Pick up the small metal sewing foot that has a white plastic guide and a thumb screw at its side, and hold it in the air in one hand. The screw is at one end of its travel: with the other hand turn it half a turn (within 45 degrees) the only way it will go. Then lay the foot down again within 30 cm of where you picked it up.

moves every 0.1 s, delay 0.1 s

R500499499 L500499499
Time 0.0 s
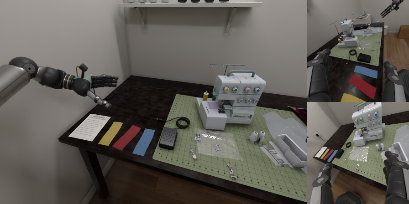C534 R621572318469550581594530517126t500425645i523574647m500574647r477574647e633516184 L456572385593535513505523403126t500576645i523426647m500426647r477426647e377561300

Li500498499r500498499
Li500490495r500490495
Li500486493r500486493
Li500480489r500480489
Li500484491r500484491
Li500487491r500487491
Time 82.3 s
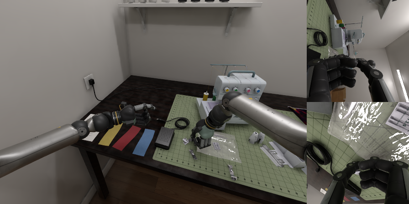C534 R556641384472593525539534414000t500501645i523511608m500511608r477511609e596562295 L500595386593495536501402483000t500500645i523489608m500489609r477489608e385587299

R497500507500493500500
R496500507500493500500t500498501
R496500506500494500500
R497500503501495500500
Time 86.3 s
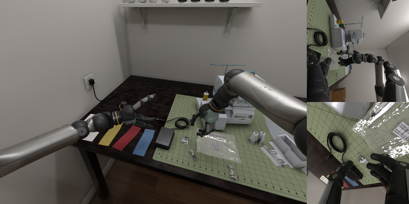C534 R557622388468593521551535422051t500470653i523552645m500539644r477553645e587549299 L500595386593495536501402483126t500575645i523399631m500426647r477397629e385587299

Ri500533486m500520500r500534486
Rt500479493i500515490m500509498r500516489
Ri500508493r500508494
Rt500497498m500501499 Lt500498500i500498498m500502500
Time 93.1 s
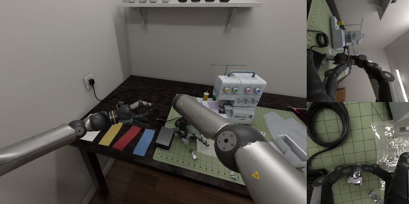C534 R549644390515597518593492465015t500482629i523600631m500515631r477602629e549559302 L496595387593494536500402483018t500519645i523398629m500483647r477397629e384586298

Rt500499500m500499499
Rt500501499i500501499m500496497r500497502
Ri500497502m500495496r500494505
Rt500503498i500495504m500494497r500494505
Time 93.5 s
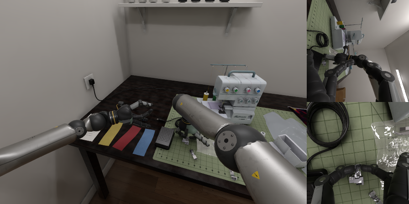C534 R549644390515597518593492464012t500484629i523600632m500514631r477602630e549559302 L496595387593494536500402483018t500519645i523398629m500483647r477397629e384586298

R501497497i500495504r500494505
R501495497i500497502m500495498r500494505
R501491497r500493505
R501489497m500494498r500493504
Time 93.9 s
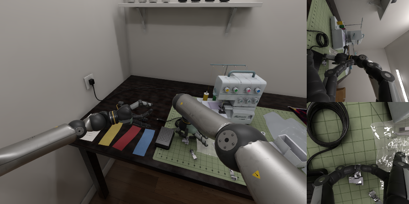C534 R549644390515597518593492464012t500484629i523592638m500513630r477595635e549558302 L496595387593494536500402483018t500519645i523398629m500483647r477397629e384586298

R501487497
R501486496i500502498r500495503
R501489496r500494503
hold
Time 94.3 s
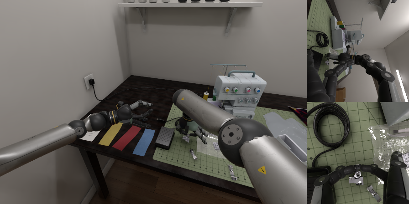C534 R549639390515597518593492464012t500484629i523588641m500513631r477588640e550554302 L496595387593494536500402483018t500519645i523398629m500483647r477397629e384586298

hold
hold
hold
R501496497t500504498i500506496m500493496r500501500
R501494497t500508496m500487492
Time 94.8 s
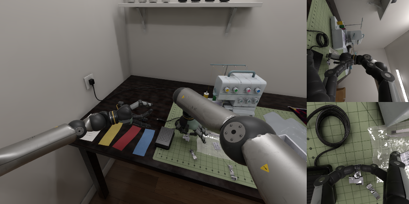C534 R549638390515597518593492464012t500484629i523586642m500513631r477582642e550553302 L496595387593494536500402483018t500519645i523398629m500483647r477397629e384586298

R501490497500499500500t500511494i500505497m500482488r500500501
R501487497500498500500i500502498r500497502
R501482497500496500500t500512493m500481488r500496502
R501479497499495500500i500499500r500497501
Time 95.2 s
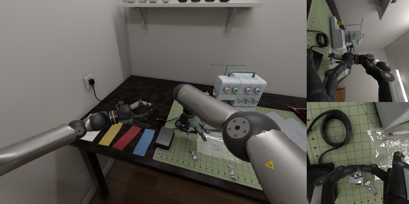C534 R549633390514597518594492467011t500484629i523589640m500513631r477582643e551550302 L496595387593494536500402483018t500519645i523398629m500483647r477397629e384586298

R501476497498494500500i500495503r500498501
R500475496498493500500i500493504r500498501
R500474496499493500500 L504499498
R500475496498494501500e498489499 L509500497
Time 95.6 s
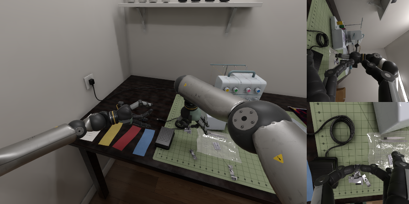C534 R549623389513598517597491476011t500483630i523585642m500513631r477579645e552544301 L496595387593494536500402483018t500519645i523398629m500483647r477397629e384586298

R500475495498493501500i500496502e496491498 L516500495
R499474495499493500500e497491498 L521501493
R499475494499493500500e497488497 L528502492
R498477494498493501500 L534503490
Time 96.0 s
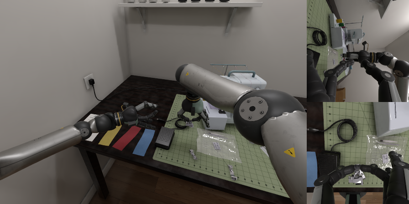C534 R548612389511598516599491486011t500483630i523581644m500513631r477579645e552537300 L503596385593494536500402483018t500519645i523398629m500483647r477397629e386589299

R498479494498493501500t500513492i500498501r500499500 L537504489
R497481494499493501500 L539504489
R498485493499494500500 L537503490
R499488493499495500500 L533503490
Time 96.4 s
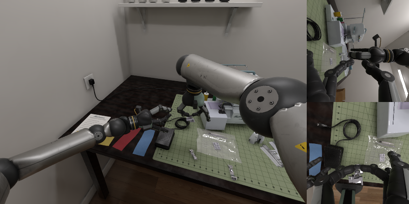C534 R547604387508598515600492497011t500484630i523579645m500513631r477577645e552531299 L520598382593494535500402483018t500519645i523398629m500483647r477397629e394595304

R498492494499496500500 L527502492
R499495496499497501500 L521502493
R499498496 L515501495
L510500497
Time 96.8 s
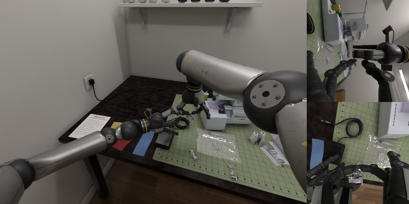C534 R546601386507599514600492503011t500484630i523579645m500513631r477577645e552528298 L531599379593494535500401483018t500519645i523398629m500483647r477397629e401600307

hold
hold
hold
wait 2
R501500498
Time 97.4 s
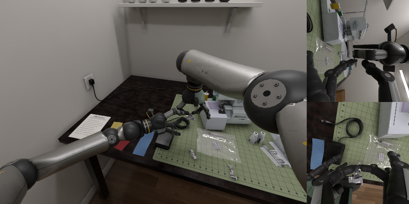C534 R546601386507599514600492503011t500484630i523579645m500513631r477577645e553527298 L532599379593494535500402483018t500519645i523398629m500483647r477397629e403601308

hold
hold
R501499498501500500500
hold
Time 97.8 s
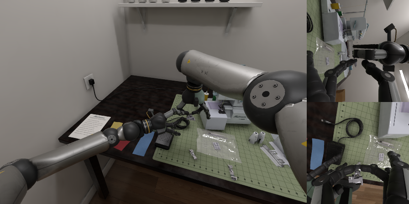C534 R546601386507599514600492503011t500484630i523579645m500513631r477577645e552528298 L532600379593494535500402483018t500519645i523398629m500483647r477397629e403601308

L501499498
L503501499499500499500
L504502499498499497500
L506502499497499496500
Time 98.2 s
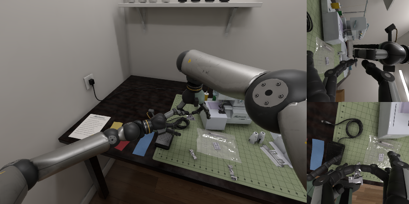C534 R546601386507599515600492503011t500484630i523579645m500513631r477577645e553527298 L533600379593493536499401484018t500519645i523398629m500483647r477397629e403601308

L507502500497499496500
L507501499497500497500
L506499499498500497500
L505498499
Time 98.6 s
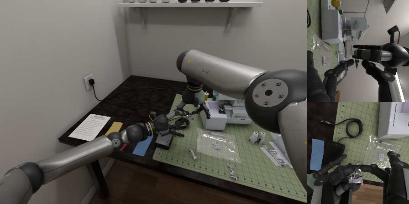C534 R546601386507599514600492503011t500484630i523579645m500513631r477577645e553527298 L535601379592490537494401488018t500519645i523398629m500483647r477397629e406605307

hold
Rm500482489 L502499499
hold
hold
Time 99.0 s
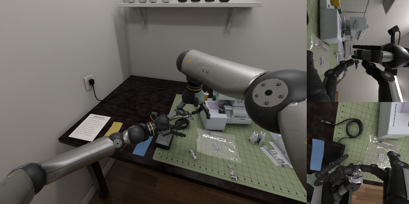C534 R546601386507599514600492503011t500484630i523579645m500513631r477577645e553527298 L537601379592489537493401488018t500519645i523398629m500483647r477397629e408606307

hold
L500499499499499503500
L500499499499499505500t500498500m500502500
Lt500495500m500505500
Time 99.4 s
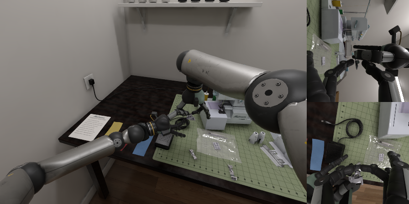C534 R546601386507599514600492503011t500484630i523579645m500513631r477577645e553527298 L536601379592492538495401489018t500519645i523398629m500483647r477397629e407605307

hold
Lt500495500m500505500
Lt500495500m500505500
Lt500495500m500505500
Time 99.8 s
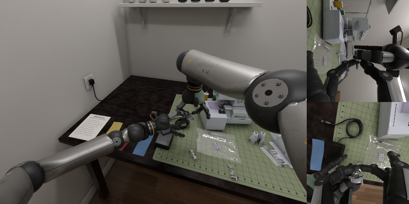C534 R546601386507599514600492503011t500484630i523579645m500513631r477577645e553527298 L536601379592493538497401490008t500514645i523398629m500488647r477397629e407604308

L501499499t500495500m500505500
Lt500499499m500503498
Lt500497498i500503503m500507497r500504504
Li500504504m500506497r500506505
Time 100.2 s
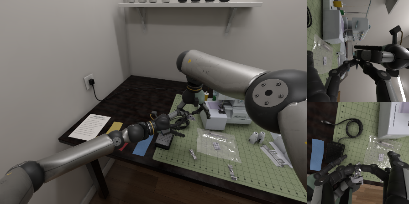C534 R546601386507599515600492503011t500484629i523579645m500513631r477577645e553527298 L536601379592493538497401489004t500512645i523398629m500491647r477398629e407604308

Lt500495498i500506505m500507497r500506505
Li500506505m500506498r500505504
Li500506505r500505504
Li500506504r500505504
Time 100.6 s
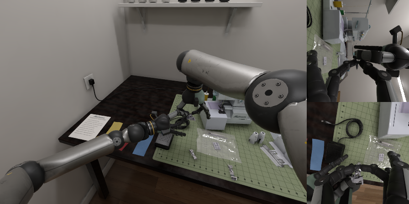C534 R546601386507599514600492503011t500484629i523579645m500513631r477577645e553527298 L536601379592493538497401489003t500512645i523404634m500491647r477404635e407604308

hold
Li500501500m500507498r500501501
Li500503501r500499499
L502499498
